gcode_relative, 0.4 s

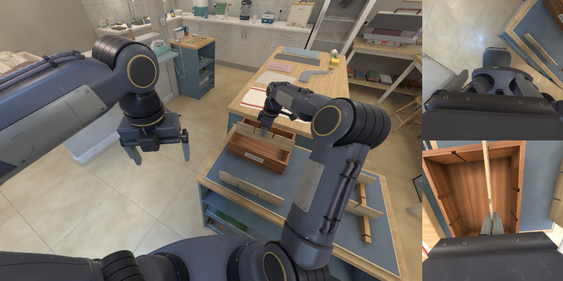R 551 -306 152, 0 0 -100, -81 58 0, 3. L 295 92 355, 0 0 -100, 0 -100 0, 110. Base. Camera 52 -8 667, 68 -6 -73, -9 -100 0

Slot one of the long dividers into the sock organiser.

T1 G91 G1 X0.0 Y0.3 Z-18.2 A0.0 B0.0 C0.0 S0.0
